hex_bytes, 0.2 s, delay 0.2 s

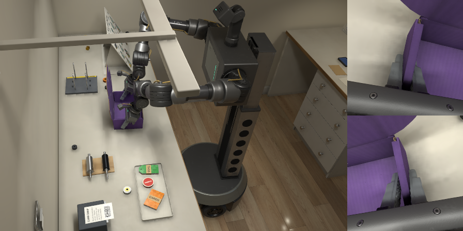R -209 1302 1508, -47 88 -9, -13 3 99, 15. L -179 1313 1283, -46 89 -7, -14 0 99, 10. Base. Camera 1341, 5 69 72, 100 -7 0

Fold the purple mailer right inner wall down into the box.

7FE7F37F77FE809800F617FD7F37FC800800800EB5800800800
